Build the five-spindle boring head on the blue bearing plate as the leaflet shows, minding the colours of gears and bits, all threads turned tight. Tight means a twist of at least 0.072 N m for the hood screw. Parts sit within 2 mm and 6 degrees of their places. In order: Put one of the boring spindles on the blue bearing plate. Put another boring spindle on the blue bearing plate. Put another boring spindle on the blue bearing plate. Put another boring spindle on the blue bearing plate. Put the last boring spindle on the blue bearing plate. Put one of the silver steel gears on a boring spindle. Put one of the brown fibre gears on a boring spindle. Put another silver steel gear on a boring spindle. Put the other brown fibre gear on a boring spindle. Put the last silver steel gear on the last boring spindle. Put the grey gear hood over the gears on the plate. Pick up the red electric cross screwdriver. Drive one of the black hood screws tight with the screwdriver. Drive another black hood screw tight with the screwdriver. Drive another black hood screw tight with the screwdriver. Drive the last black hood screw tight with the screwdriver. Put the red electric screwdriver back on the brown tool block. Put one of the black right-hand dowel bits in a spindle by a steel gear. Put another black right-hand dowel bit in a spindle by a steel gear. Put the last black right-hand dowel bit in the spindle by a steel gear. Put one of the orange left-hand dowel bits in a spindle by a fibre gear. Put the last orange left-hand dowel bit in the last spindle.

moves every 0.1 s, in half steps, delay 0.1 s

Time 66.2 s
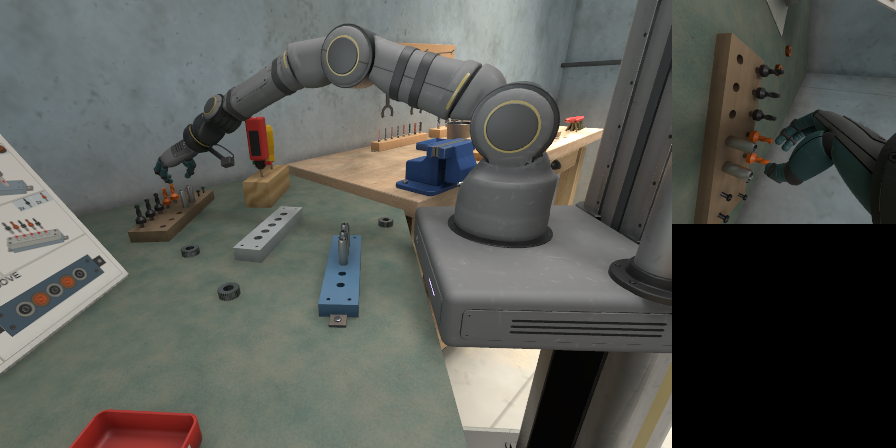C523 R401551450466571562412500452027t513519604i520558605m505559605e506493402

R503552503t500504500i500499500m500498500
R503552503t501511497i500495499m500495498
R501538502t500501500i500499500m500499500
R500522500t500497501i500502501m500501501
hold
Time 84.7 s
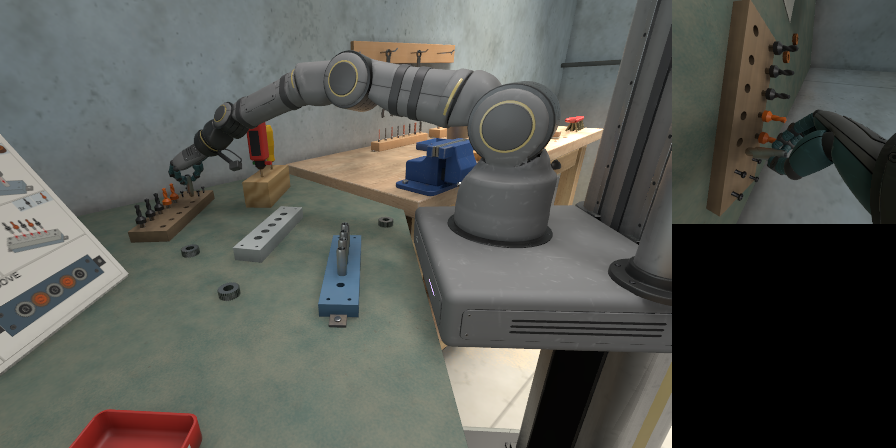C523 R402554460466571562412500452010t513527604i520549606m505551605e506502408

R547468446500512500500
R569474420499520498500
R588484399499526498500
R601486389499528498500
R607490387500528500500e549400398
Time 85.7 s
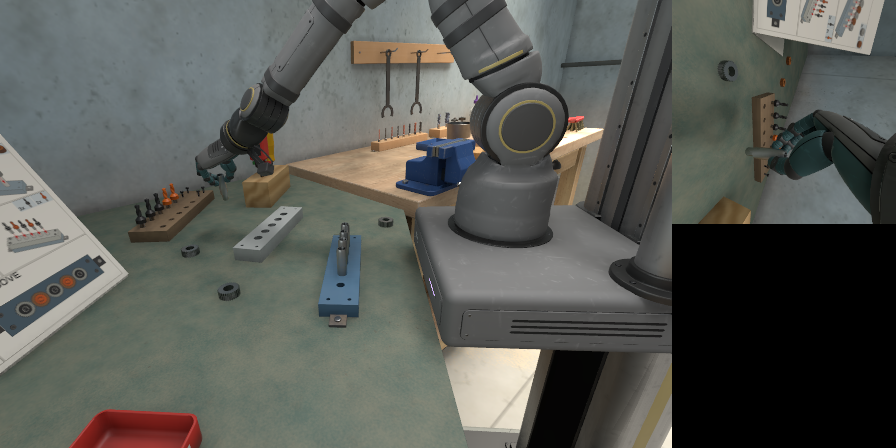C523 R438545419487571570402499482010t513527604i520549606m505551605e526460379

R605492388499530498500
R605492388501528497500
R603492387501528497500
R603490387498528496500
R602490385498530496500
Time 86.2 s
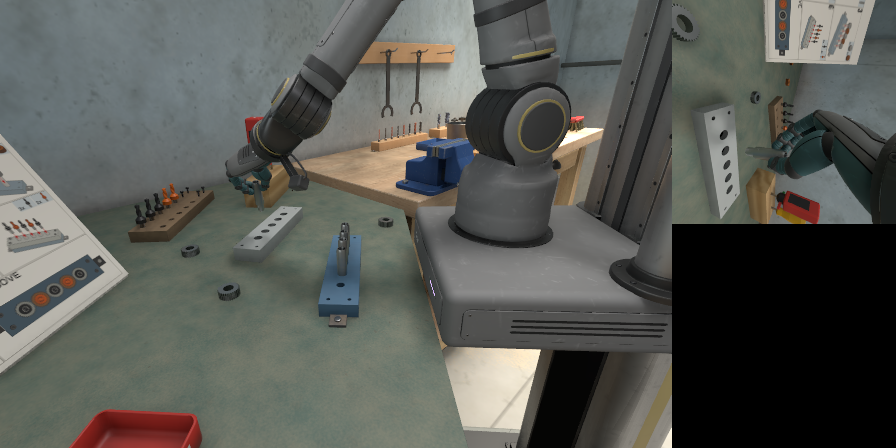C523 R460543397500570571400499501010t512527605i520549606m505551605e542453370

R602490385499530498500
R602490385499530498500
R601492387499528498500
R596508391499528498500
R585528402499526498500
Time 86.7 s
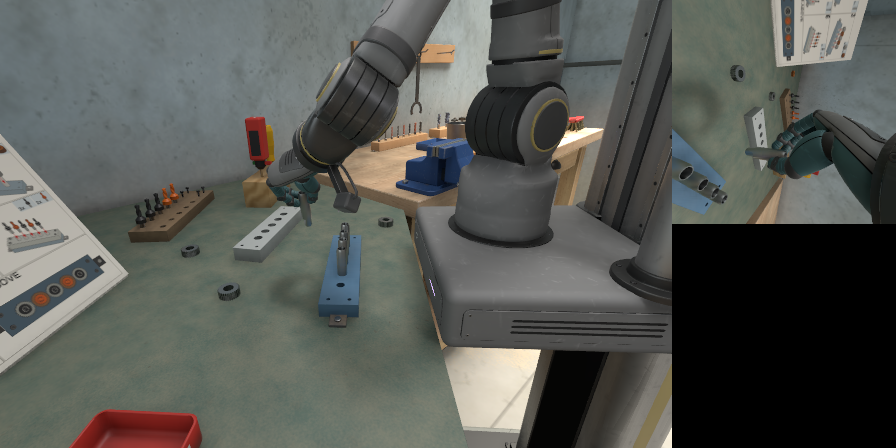C523 R486541369517571568403499525010t512527605i520549606m505551605e550452367

R562558429501520497500
R535574458
R514572481499504498500
R502552495t501507498
R499526498
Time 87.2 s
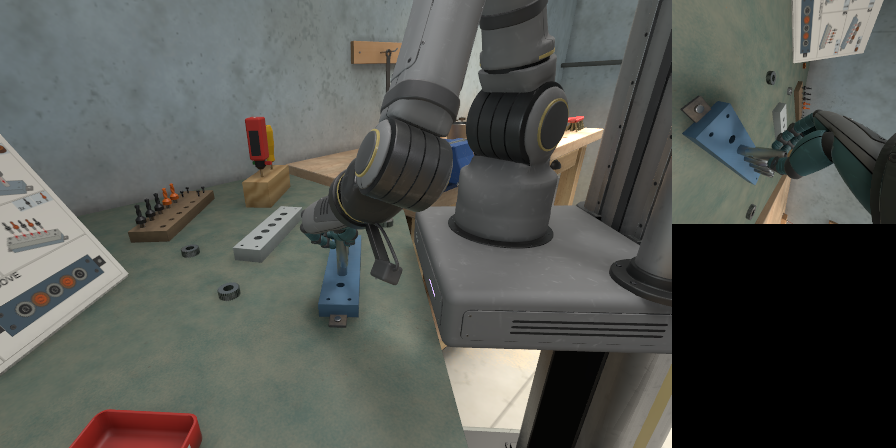C523 R497554357525570567406500535010t512527605i520549606m505551605e540456357

R498510501
hold
hold
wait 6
R497498503
hold
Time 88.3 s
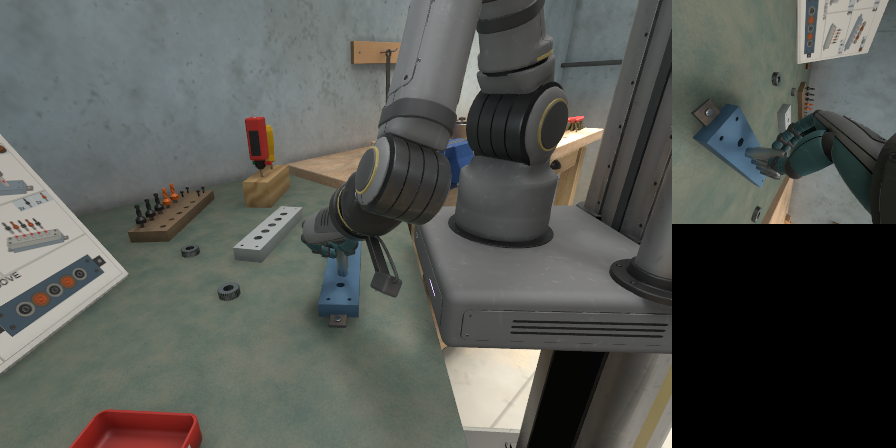C523 R497556357525571566406500535010t513527604i520549606m505551605e537457356

hold
hold
R499500503493500503500
R500500504486500508500
R500498504480500510500
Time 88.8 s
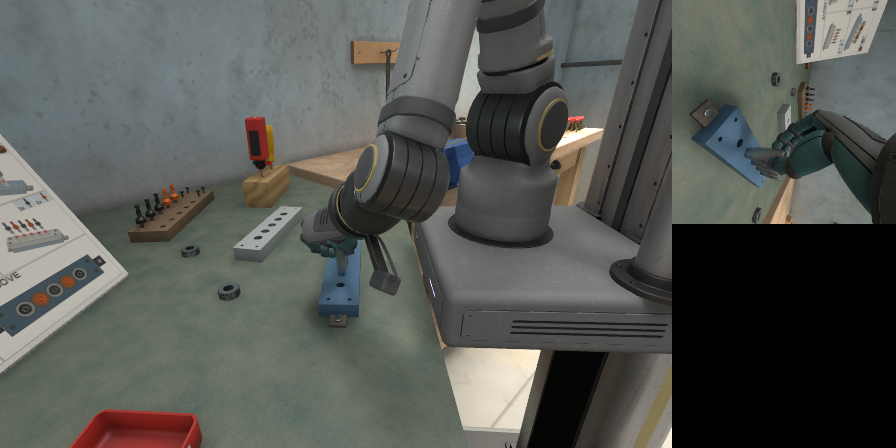C523 R496556357524572565406500535010t513527604i520549606m505551605e538457356

R500498504479500511500
R498498505479500511500
R498498505480500510500
R500498504486500508500
hold
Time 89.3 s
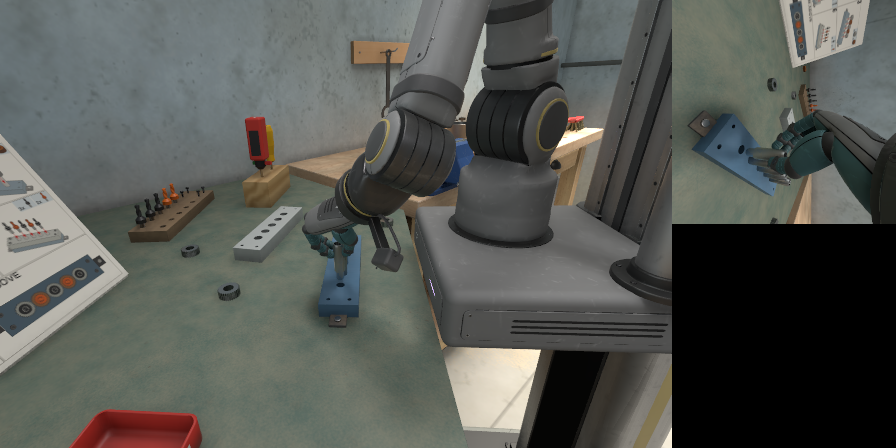C523 R496556358517583553406497535010t513527604i520549606m505551605e544454361

hold
R498500501
hold
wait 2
R501500493
R503502486
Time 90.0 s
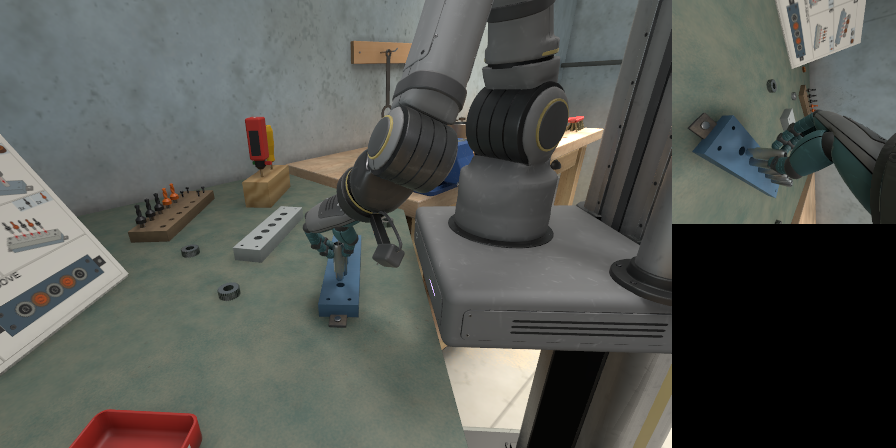C523 R496556358516584551406497535010t513527604i520549606m505551605e545453362

R503502486
R500504494
R499506503
R497508508
R496508512
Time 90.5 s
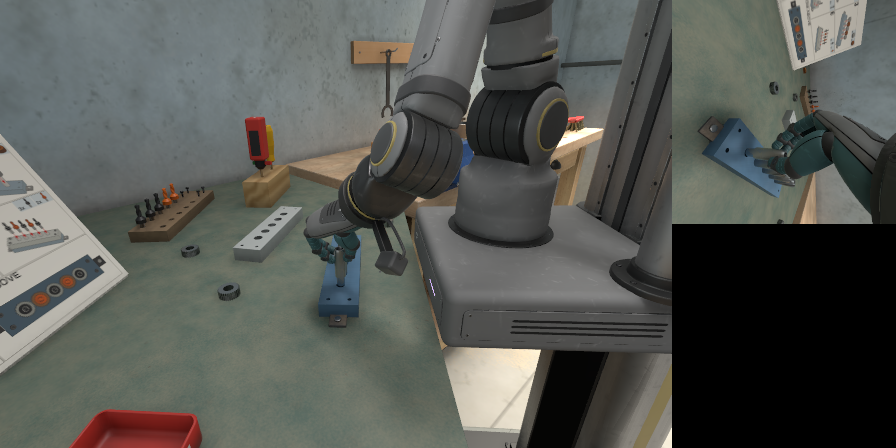C523 R496557355516584551406497535010t513527604i520549606m505551605e544454360

R496508512
R497508508
R499508503
R498506501
R500504500
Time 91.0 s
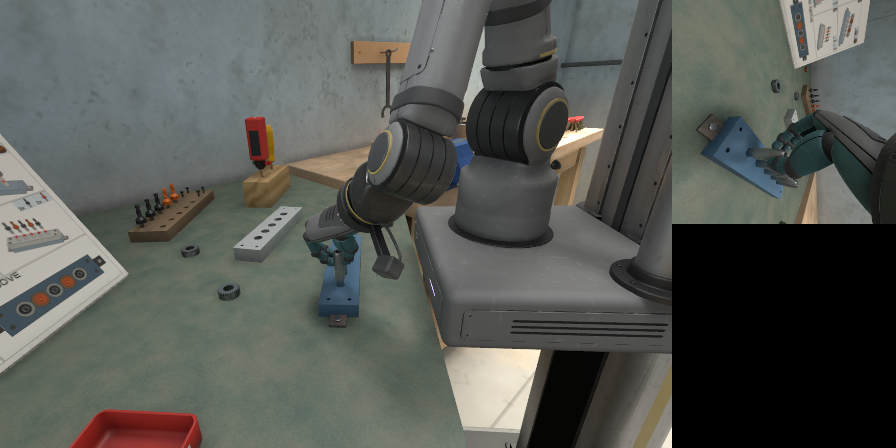C523 R496559357517584551406497535010t513527604i520549606m505551605e543454360

R500504500
hold
hold
hold
R499502503
R500508504
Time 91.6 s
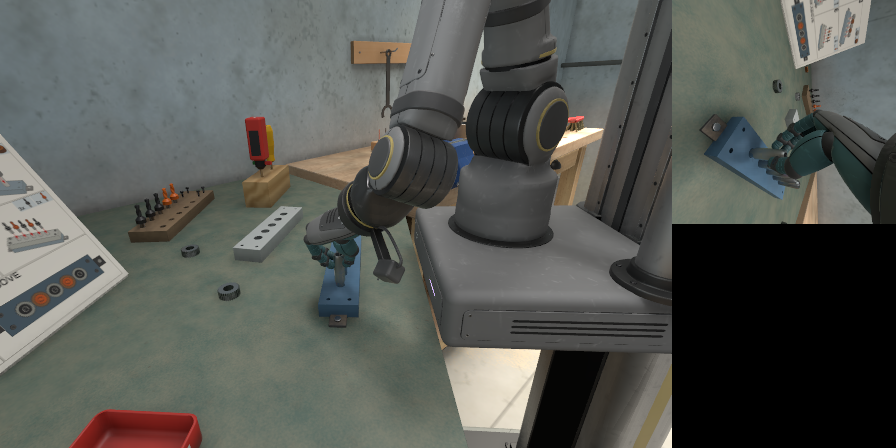C523 R496560357516584551406497535010t513527604i520549606m505551605e542455359

R500512504
R500512504
hold
hold
hold
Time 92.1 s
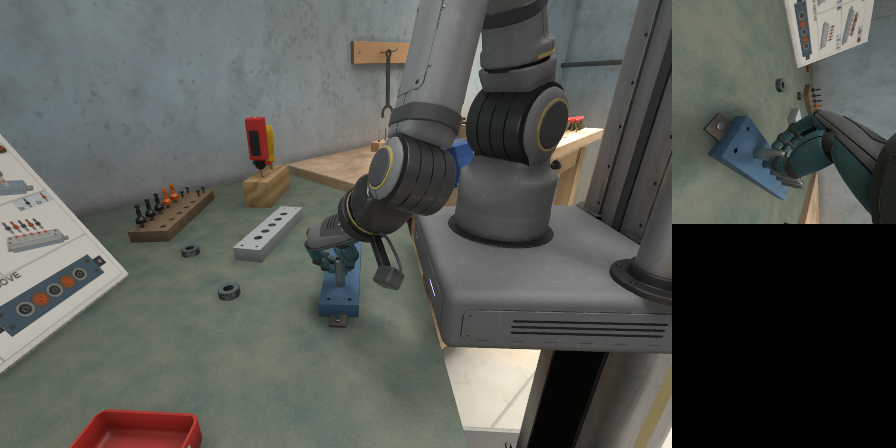C523 R496562357516584551406497535010t513527604i520549606m505551605e540455358

Rt501505499i500498499m500497499
Rt500502500i500499500m500499500
Rt500499500i500501500m500501500
Rt500499500i500501500m500502500
Rt500498500i500502500m500502500
Rt500498500i500503500m500503500
Rt500495500i499507500m500505500
Rt500494500i500509500m500507500
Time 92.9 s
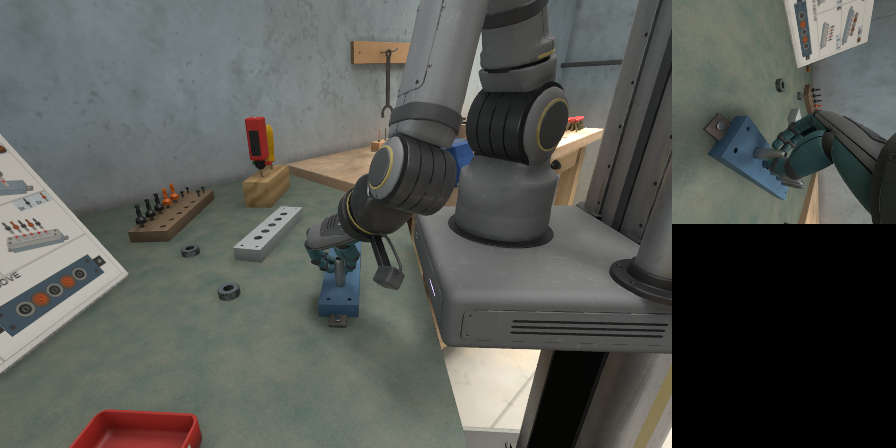C523 R496562357516584551406497535014t513525605i520551606m506553606e540455358

hold
hold
hold
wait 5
R499490503
R499478503
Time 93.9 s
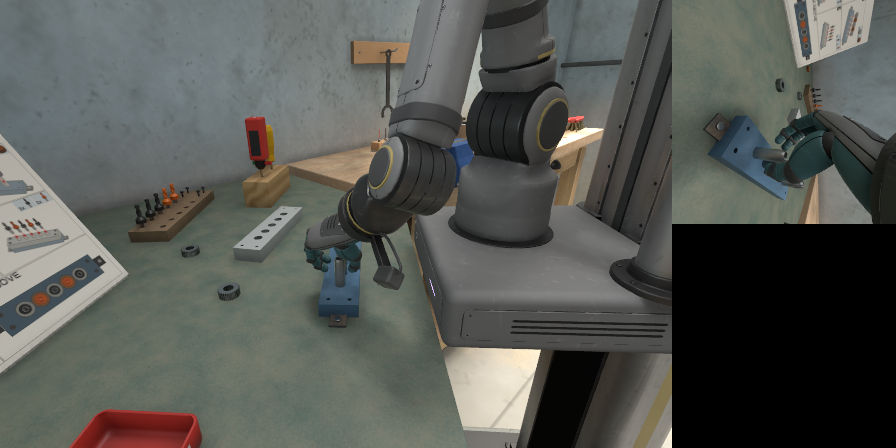C523 R496562357516584551406497535029t512519605i520560606m506560606e540455358

R501458502
R501446502
R500448500
R498460501
R498478501
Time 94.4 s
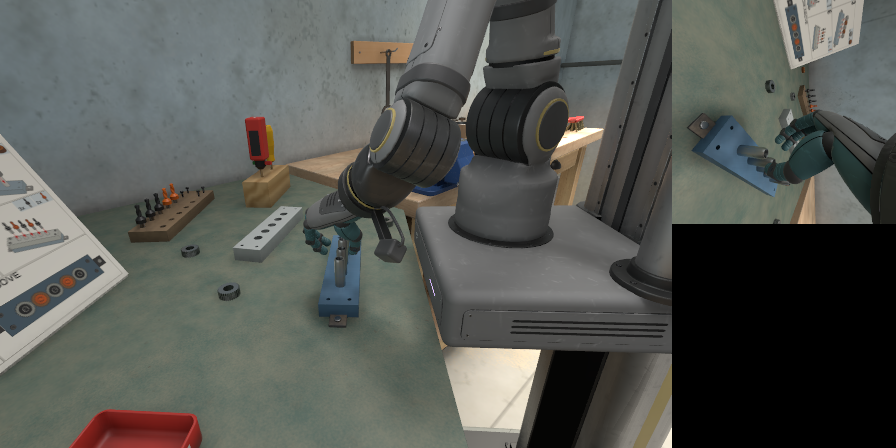C523 R496554357516584551406497535029t512519605i520560606m506560606e548453363

hold
R499498503
hold
hold
B505500500
B517500500
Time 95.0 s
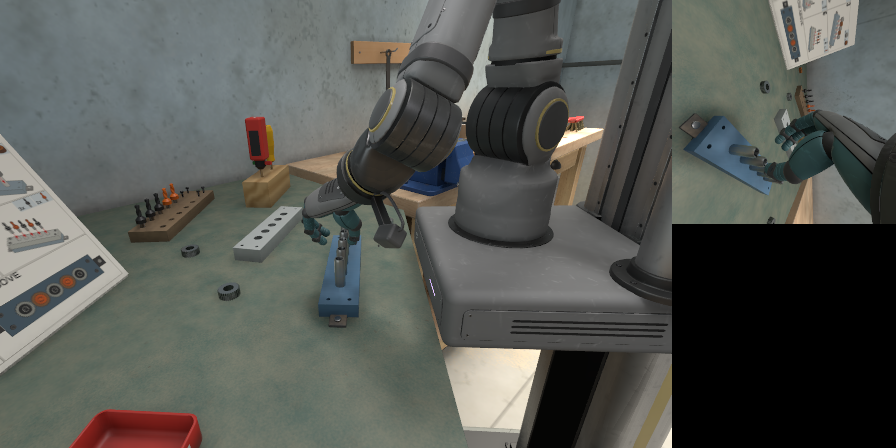C523 R496551357516584551406497535029t512519605i520560606m506560606e550452364

B533499501
B543499501
B542499501
B530499500
B514500500
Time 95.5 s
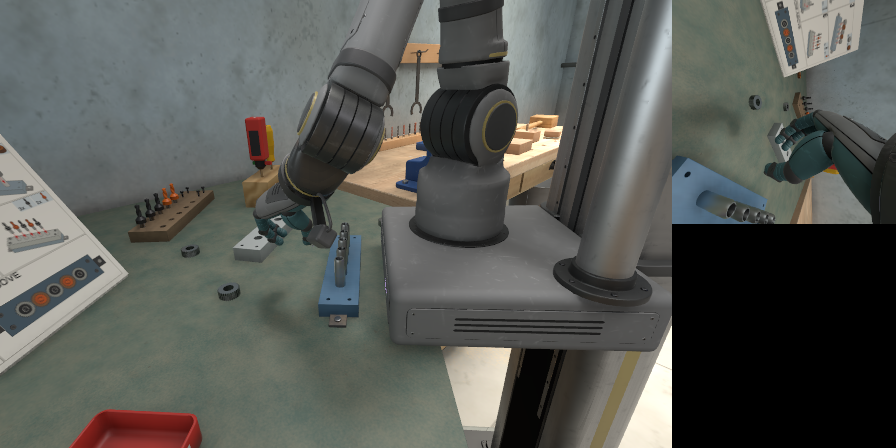C523 R479551359517584551406497535029t512519605i520560606m506560606e535452366

hold
hold
hold
hold
R499490503
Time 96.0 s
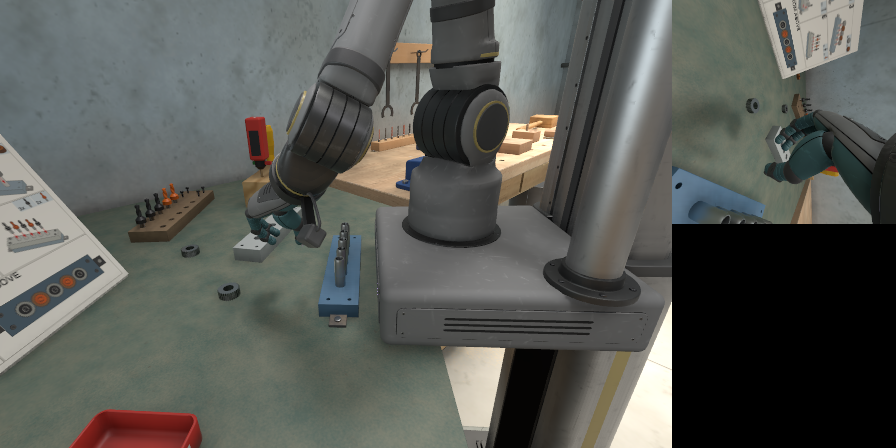C523 R478551359516584551406497535029t512519605i520560606m506560606e531452366

R501478502
R499458503
R499446503
R498446501
R498460501
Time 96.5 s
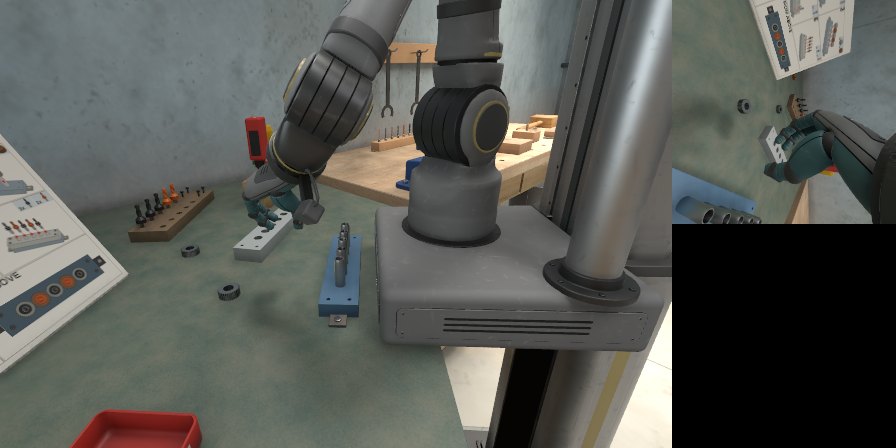C523 R478544359516584551406497535029t512519605i520560606m506560606e536451369

R498478501
hold
hold
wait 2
R494498502499500503500
R484496502498498505500
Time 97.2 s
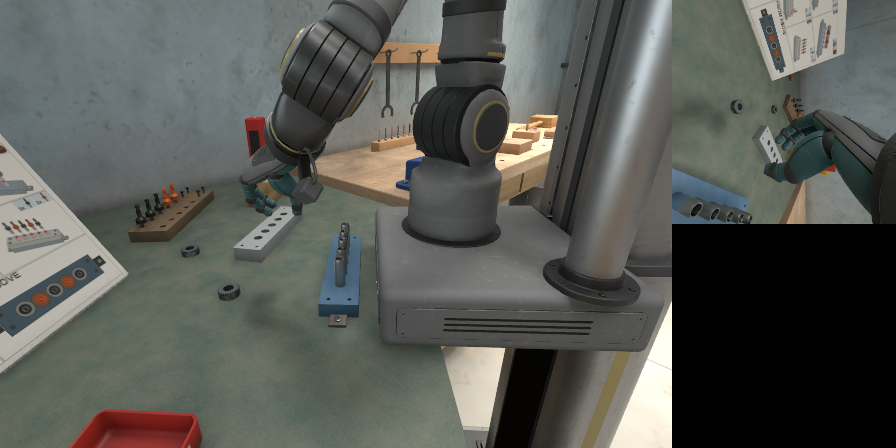C523 R478540359516584551406497535029t512519605i520560606m506560606e540451371

R468492500496496512500
R447486498493494520500
R429480497490490528500
R412474497488486535500
R400468493486482540500
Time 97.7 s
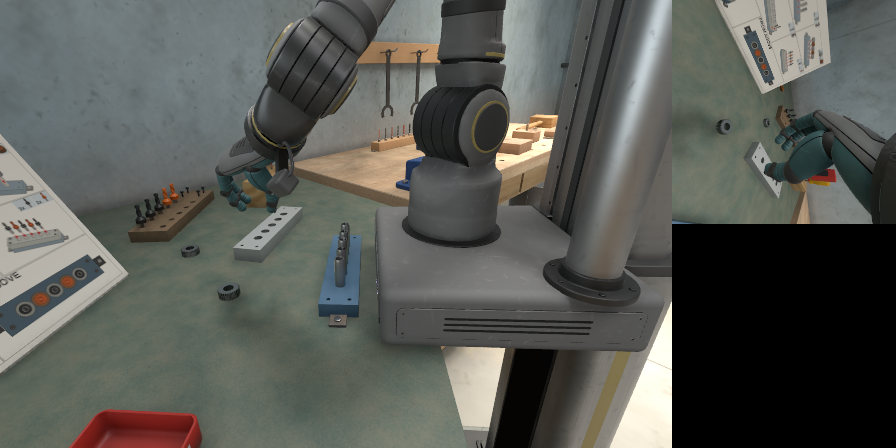C523 R467537358503588548406486531029t512519605i520560606m506560606e539451371

R390460491483478544500
R385454489481474544500
R385448489481470543500
R389446487482466540500
R395448487481462534500
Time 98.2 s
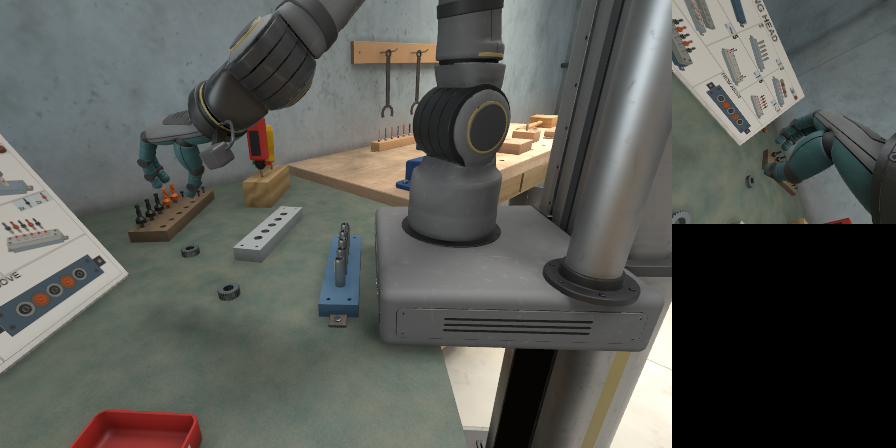C523 R442528355467588534410460518029t513519605i520560606m506560606e537451371

R408456486483458527500
R422468489483458518500
R438486491488458507500
R452504498490462496500
R467524505494466485500
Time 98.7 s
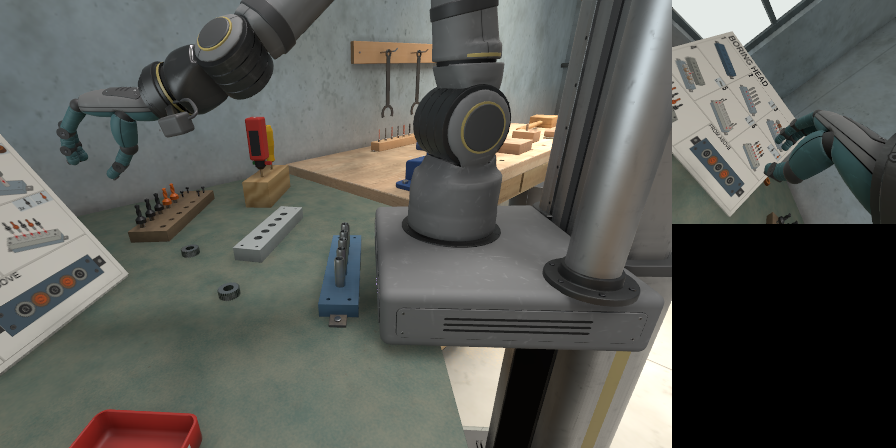C523 R423520352448585511415448497029t513519605i520560606m506560606e533451371

R480540519496472476500
R491552532502480467500e471506497
R500560552506490463500e470506495
R508562568514500460500
R512560588518510460500
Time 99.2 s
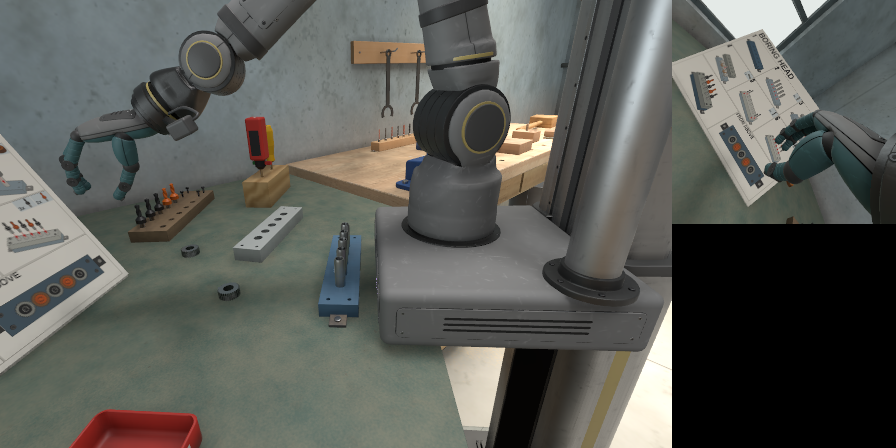C523 R421531357466594503407467482029t513519605i520560606m506560606e526453371

R514554602523518462500e473508498
R515542611528522467500e473508498
R514530619532528474500e476508499
R513518620533528480500e478508498
R510508613533528484500e480508498
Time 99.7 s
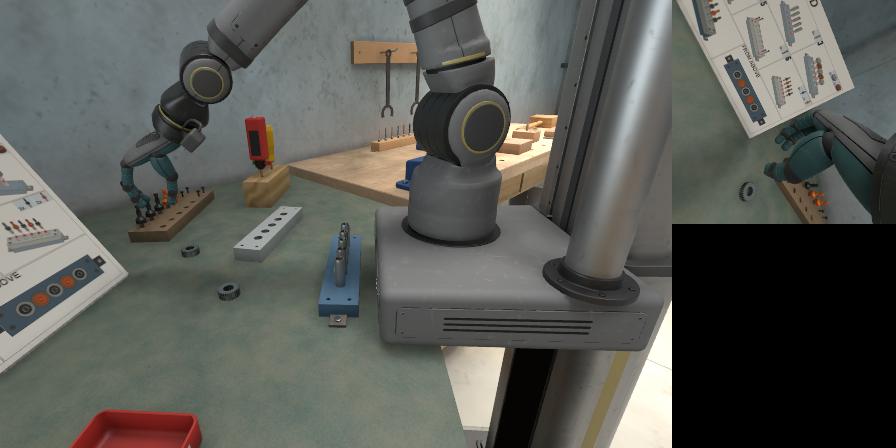C523 R425541381494597525400495494029t513519605i520560606m506560606e520454371

R508500603530526490500e482508499
R507494590527524493500e485506500
R505490576524520496500e487504499
R504488561521516498500e491504499
R502490542515510500500e493502499
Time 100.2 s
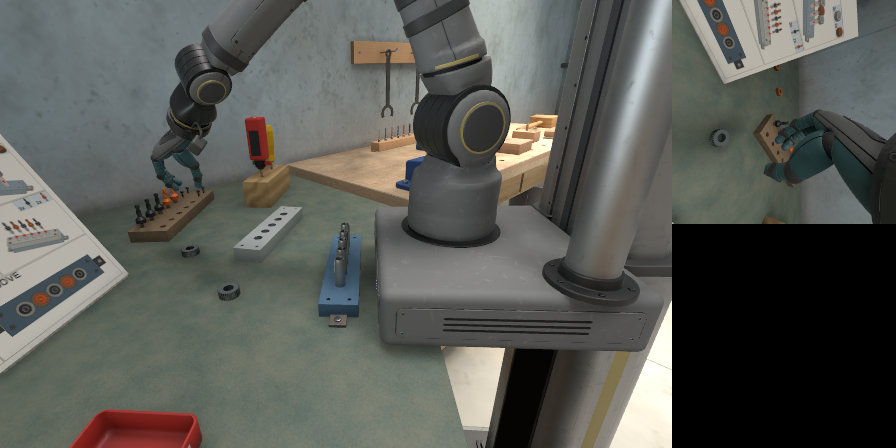C523 R427541403506589544401501512029t513519605i520560606m506560606e516456371

R500494526511506500500
hold
hold
hold
R502490504t500498500i500501500m500501500
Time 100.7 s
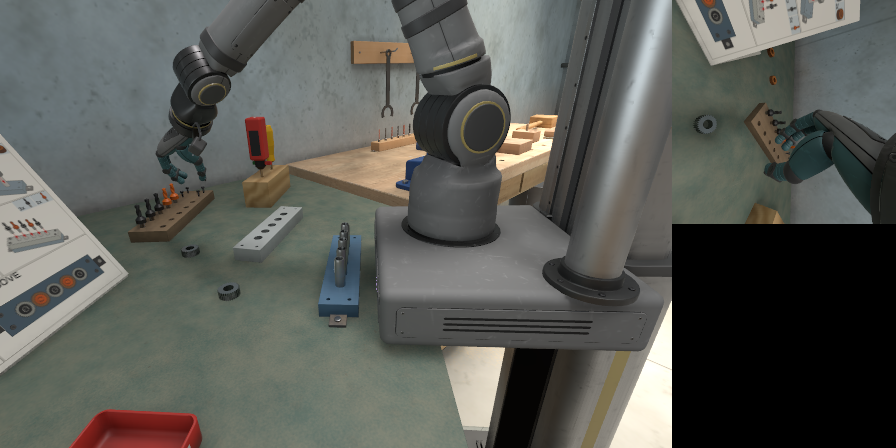C523 R427540407508586550401500516029t513519605i520560606m506560606e515456371

R505480511t500493500i500507500m500507500
R508468529t500488500i500512500m500512500
R513460549t500485499i500515499m500515499
R520450576i500510499
R527446597t500494500
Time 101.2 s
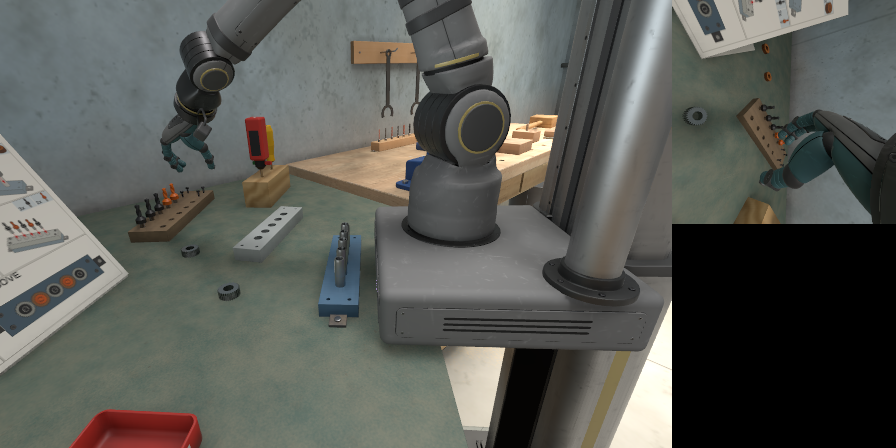C523 R429534413508586550401500516055t512506605i520574606m506573605e518455372

R530442615
R533442623t500499500
R534442624
R534440624501500502500
R532440625
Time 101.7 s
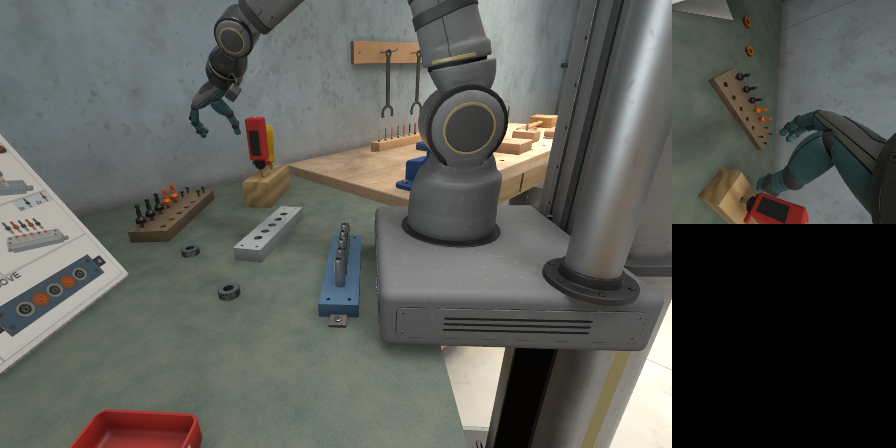C523 R436521438508587549401500516062t512502604i520576605m506577605e524453379

R532442625
R532444621500500500500
R533448616
R528458601
R522472584
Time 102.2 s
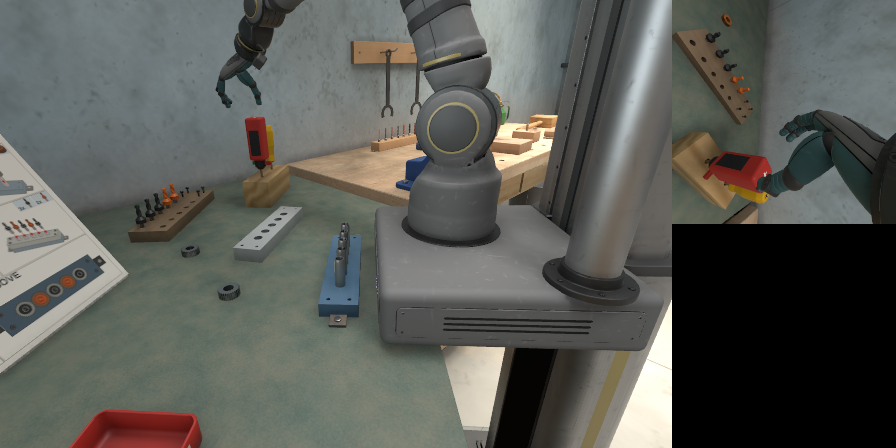C523 R443510462508587549401500516062t512502604i520576605m506577605e523454386

R515490557
R508504536
hold
R500506506
hold
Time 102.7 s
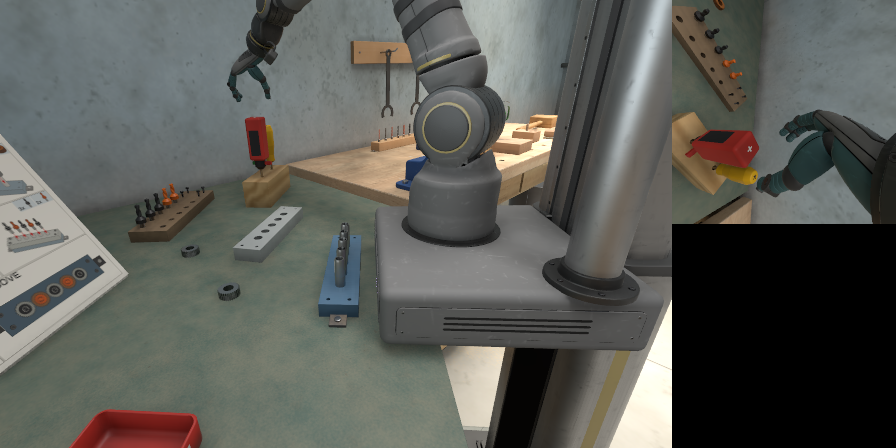C523 R446507475508587549401500516062t512502604i520576605m506577605e520457392

hold
hold
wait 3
R497510499t500503500i500497500m500497500
R497524497t500505500m500498500
R495546498t501511500i499494500m500495500
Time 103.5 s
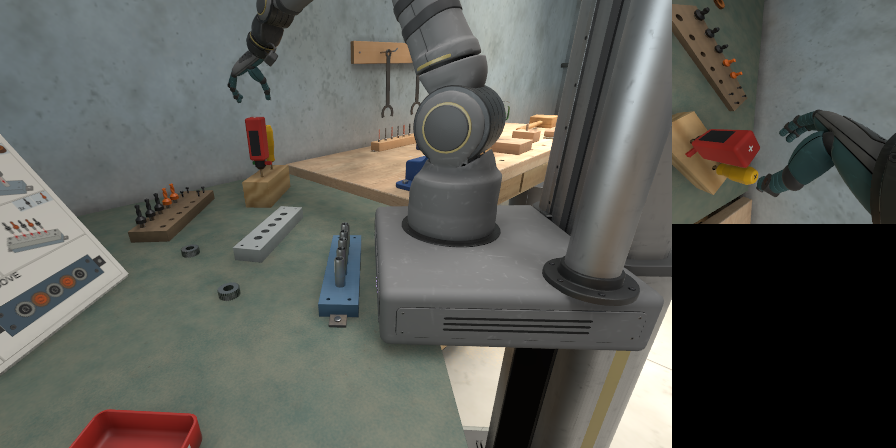C523 R446509475508587549401500516060t512503604i520575605m506576605e520457392

R495560498t500501500i500499500m500498500
R496566500
R497564499
R499564498
R499562498
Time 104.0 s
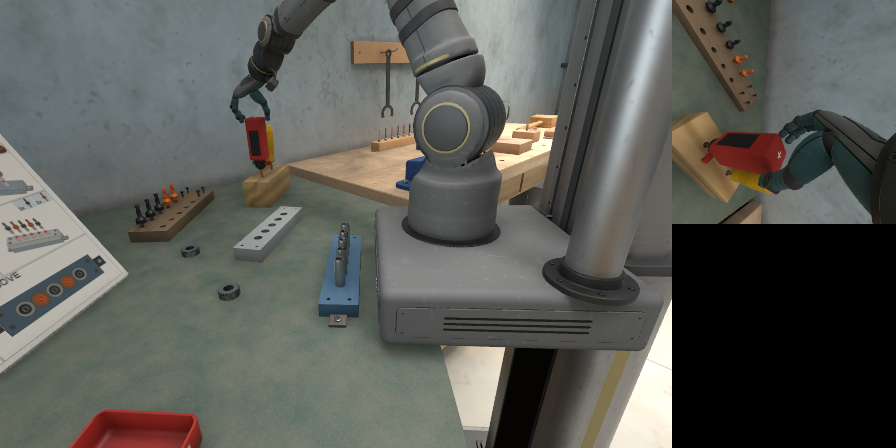C523 R446520475508587549401500516054t513506604i520573605m506573605e519458393

R500552500
R500540500
R500522500
R500510500
hold
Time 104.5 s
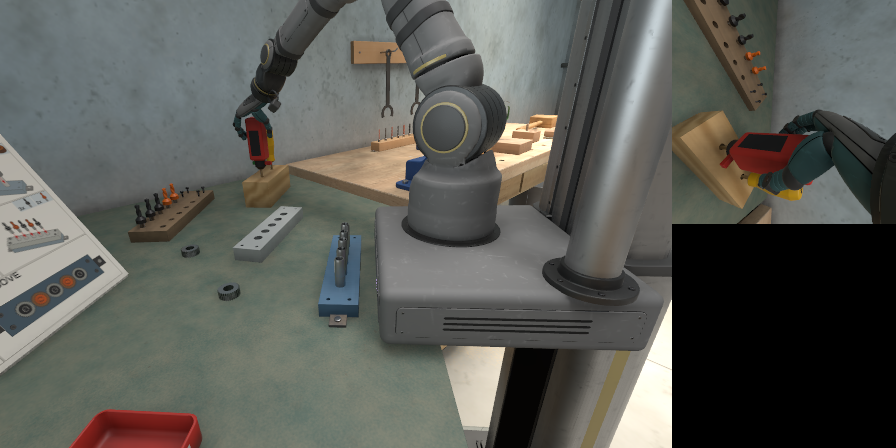C523 R446531474508587549401500516055t512505604i520573605m506573605e517459396

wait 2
Rt501508500i498493500m498494500
Rt503521500i498489501m498490501
Rt502518501i500493502m497492503
Rt502516500i500492501m499492502
Rt501519499i501492501m499492502
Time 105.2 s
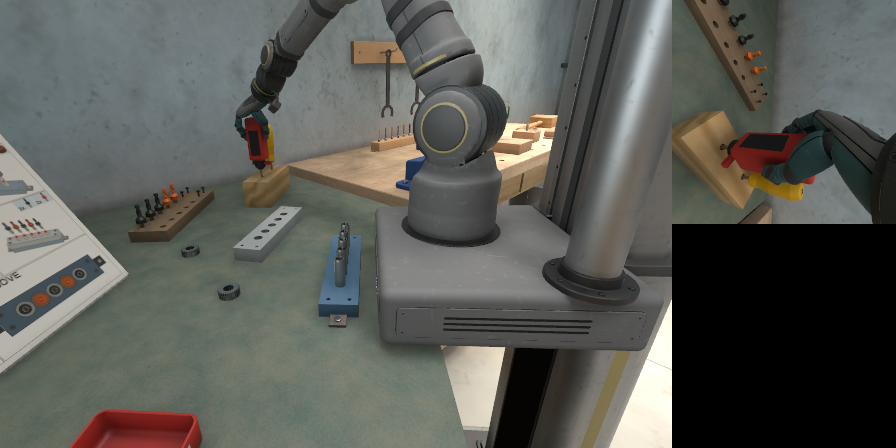C523 R446531474508587549401500516038t514516605i519567606m503567607e517459396

Rt501523496i501492501m499492502
Rt501527495i502492501m499491502
Rt500527494m499488500
Rt500527494i500488500
Rt499527493
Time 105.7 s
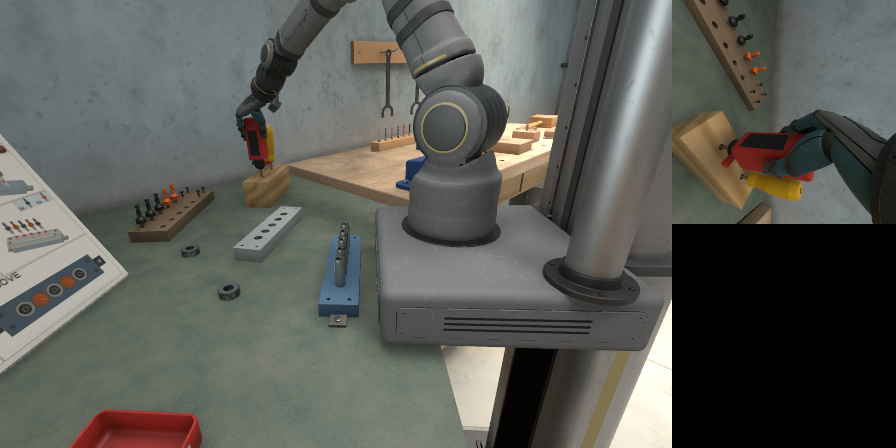C523 R446531474507587549401499516037t513520607i521569608m501569611e517459396

hold
hold
hold
hold
hold
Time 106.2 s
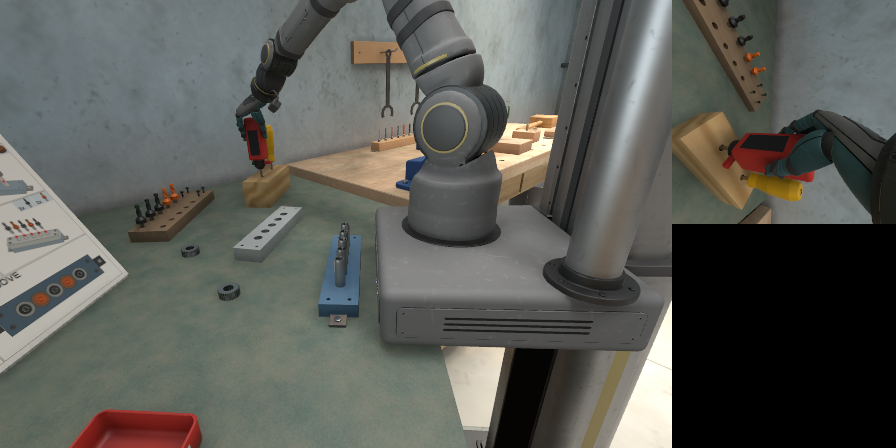C523 R446531474507587549401499516037t510520607i521569608m501569611e517459396

hold
hold
hold
hold
hold
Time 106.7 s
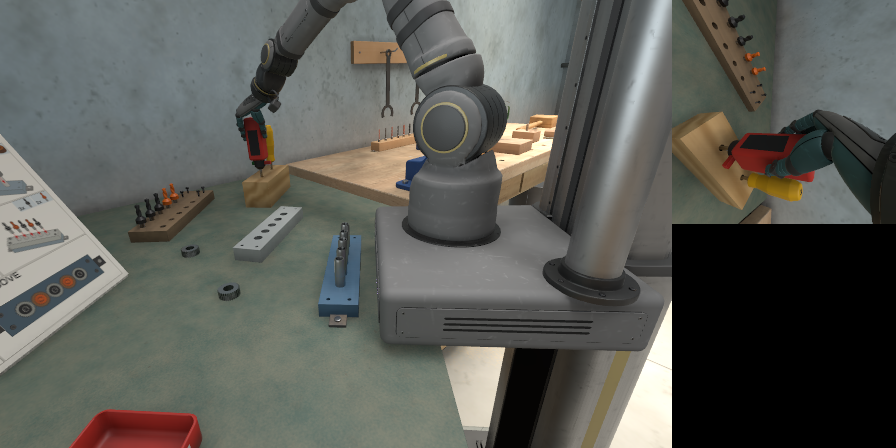C523 R446531474507587549401499516037t510520607i521569608m501569611e517459396

hold
hold
hold
hold
hold
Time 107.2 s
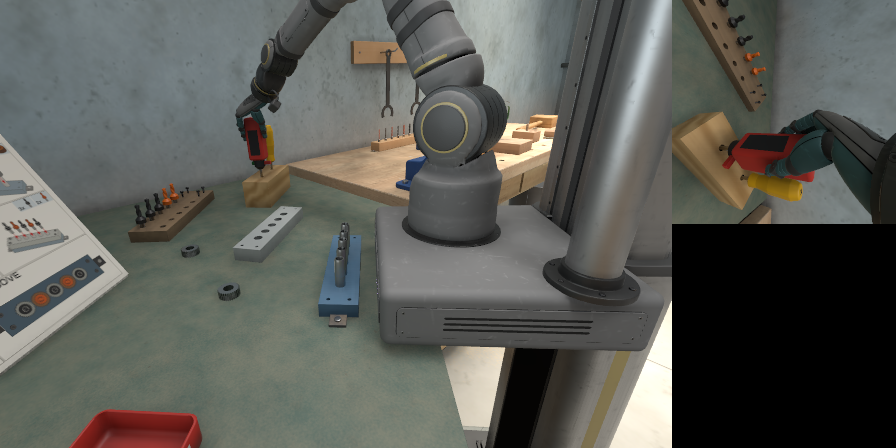C523 R446531474507587549401499516037t510520607i521569608m501569611e517459396

hold
hold
R499500503
R499496503
R499490503
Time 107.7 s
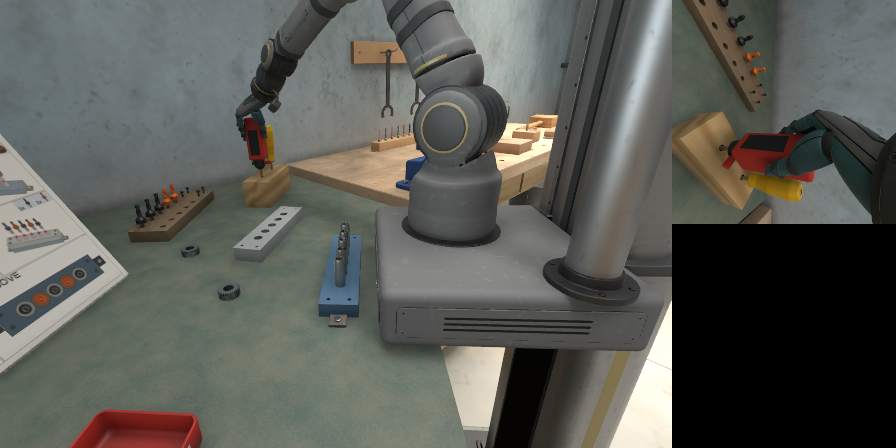C523 R446531474507587549401499516037t510520607i521569608m501569611e517459396

R501482502
R501474502
R500466500
R500462500
R500458500
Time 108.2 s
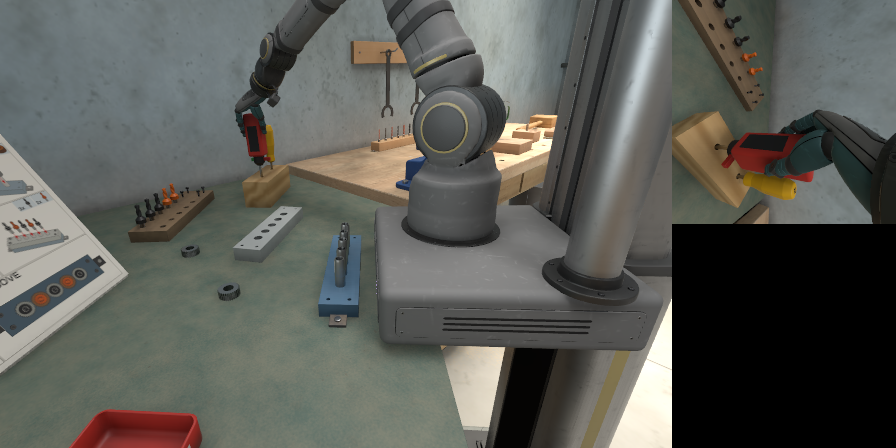C523 R445528474508587549401499516037t511520607i521569608m501569611e518459395

R500452500
R500448500
R502440499
R498438496
R481442484500498500500
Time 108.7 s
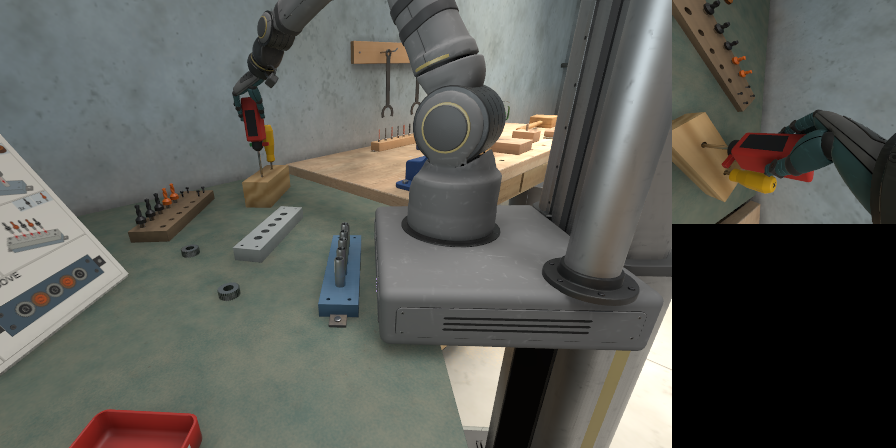C523 R446517475508587549401499516037t511520607i521569608m501569611e519457393

R460454467501494502500
R431474442502490506500
R408490423504486509500
R394502410503484512500
R388506406503482512500
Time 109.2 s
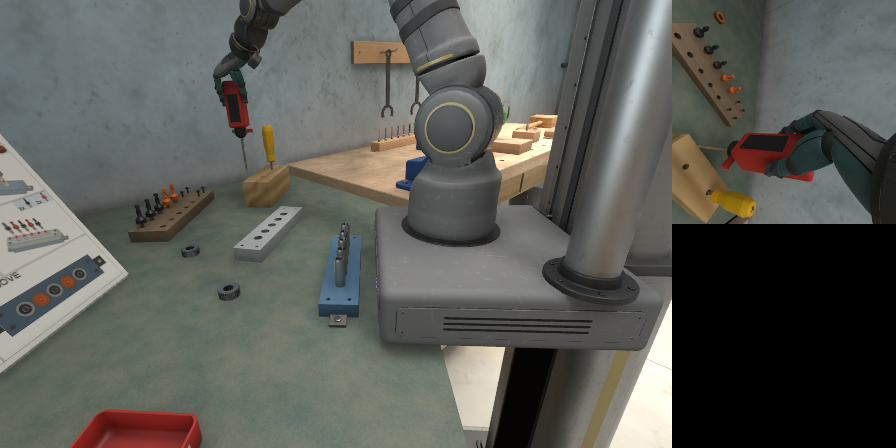C523 R435509466503586550401497511037t511520607i521569608m501569611e518457390

R387506404503482512500
R384506403503482512500
R384506403503482512500
R384506403503482512500
R386506402503482512500
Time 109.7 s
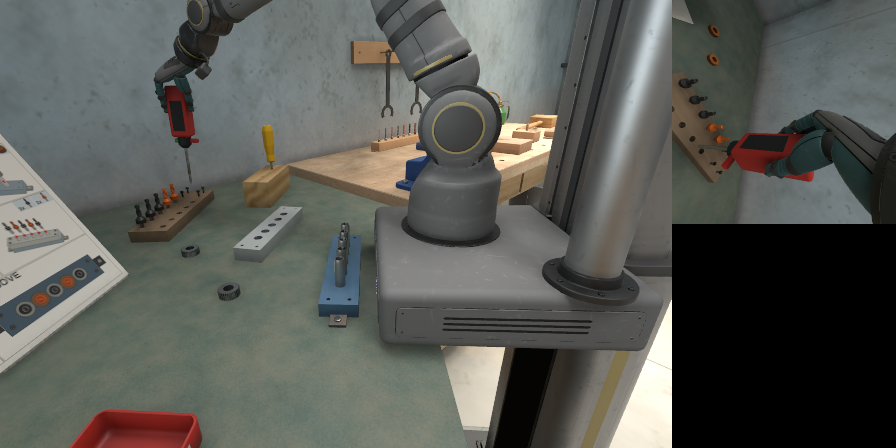C523 R410510445489585551401488498037t511520607i521569608m501569611e509461387

R387506404503482512500
R387506404503482512500
R388506406503482512500
R388512407503482512500
R395522413503482512500
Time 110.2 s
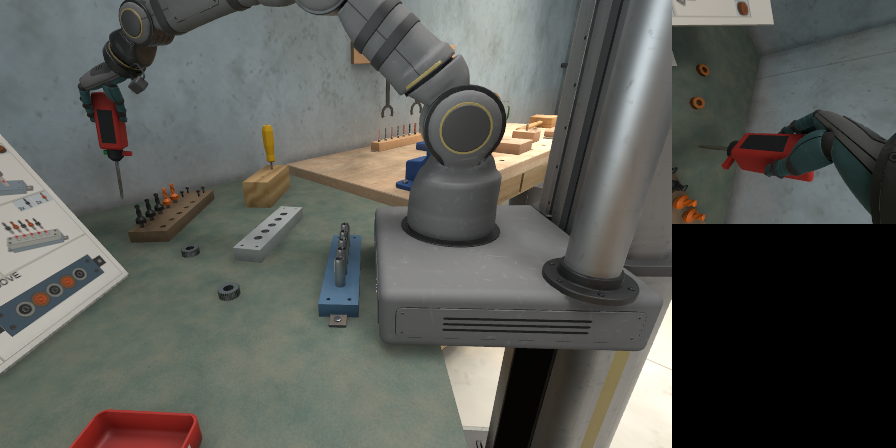C523 R384512423475583551403480484037t511520607i521569608m501569611e495470383

R418542432502486510500
R444558454
R473556476
R488540492
R498520501
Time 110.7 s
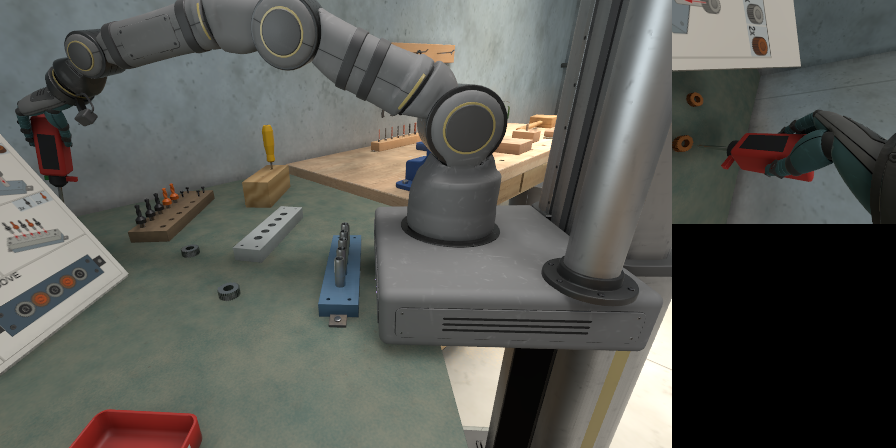C523 R367520409466580549406476476037t510520607i521569608m501569611e483485380

R501508502501498502500
hold
hold
hold
hold
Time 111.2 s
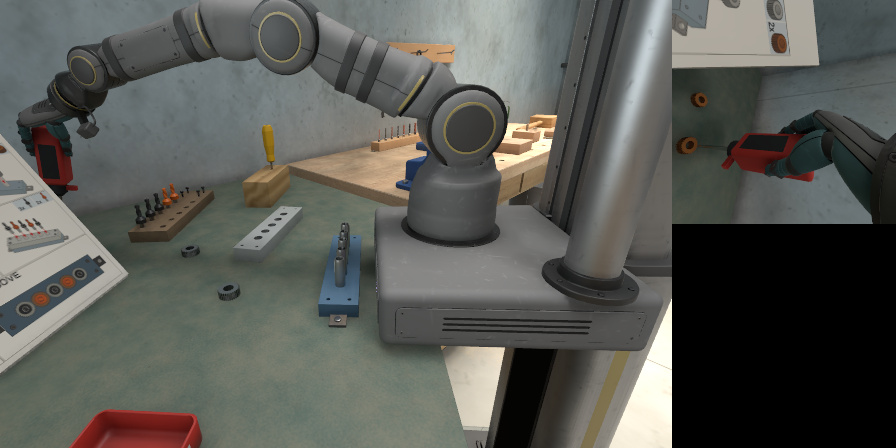C523 R366525409465580549407475475037t510520607i521569608m501569611e483486380

hold
hold
hold
R504496500
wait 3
R500496500
hold
hold
R500504500
R500512500
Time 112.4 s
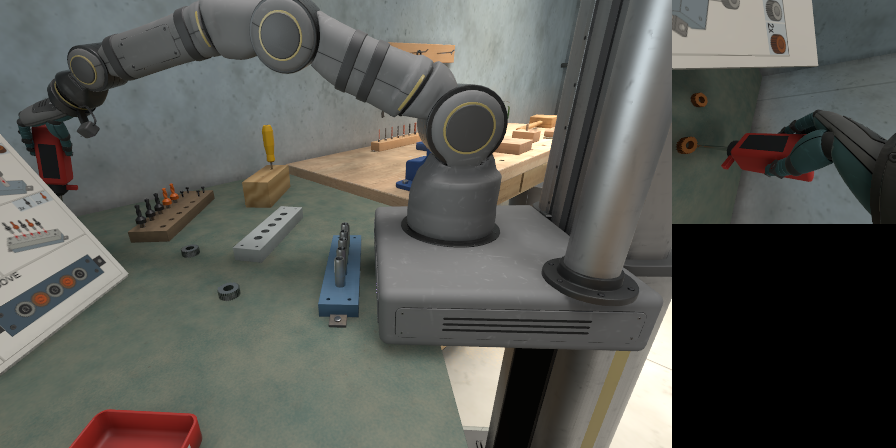C523 R366525409465580549407475475037t510520607i521569608m501569611e483485380

R499520498
R497524499
R497524497
R496520500
R496516500
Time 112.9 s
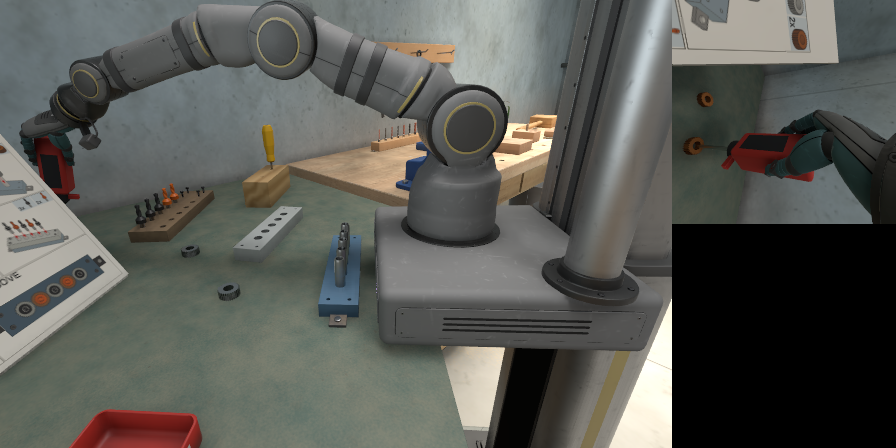C523 R365530408465580549407475475037t510520607i521569608m501569611e482487380

R496514502
R498508501
hold
hold
hold
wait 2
